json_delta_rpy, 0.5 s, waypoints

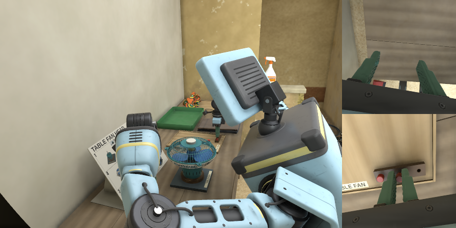R 481 -572 43, 0 1 -100, 13 -99 -1, 12. L 465 251 222, -1 0 -100, 0 -100 0, 66. Base. Camera 74 790 692, 44 -83 -33, -89 -45 -6

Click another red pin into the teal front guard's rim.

{"right": {"position": {"x": 29.5, "y": 63.5, "z": 63.3}, "rotation": {"roll": 0.0, "pitch": -0.1, "yaw": 0.5}, "grip": 0.00}, "left": {"position": {"x": -0.2, "y": 0.5, "z": -0.2}, "rotation": {"roll": -0.2, "pitch": -0.6, "yaw": 0.1}}, "base": {"forward": 0.0, "left": -0.6, "turn_left": 0.0}}
